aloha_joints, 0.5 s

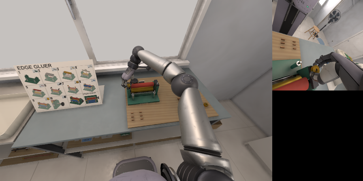R joints 102 19 78 52 -39 -93 -93, 536 -26 917, 0 0 -100, -59 81 0, 17, tips 13 25 104, 20 53 104, 4 56 104, -8 34 53. Torso joints 659. Base. Head -8 49. Camera 130 -13 1329, 65 -10 -75, -15 -99 0
[1.787, 0.339, 1.354, 0.913, -0.682, -1.626, -1.627, 0.21, 0.013, 0.025, 0.104, 0.020, 0.053, 0.104, 0.004, 0.056, 0.104, -0.008, 0.034, 0.053, 0.659, 0.000, 0.000, 0.000, -0.148, 0.849]

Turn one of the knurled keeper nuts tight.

[1.862, 0.534, 1.288, 1.236, -0.709, -1.243, -1.179, 0.01, 0.017, 0.060, 0.085, 0.017, 0.035, 0.097, 0.004, 0.037, 0.095, -0.008, 0.034, 0.050, 0.659, 0.000, 0.000, 0.000, -0.148, 0.848]
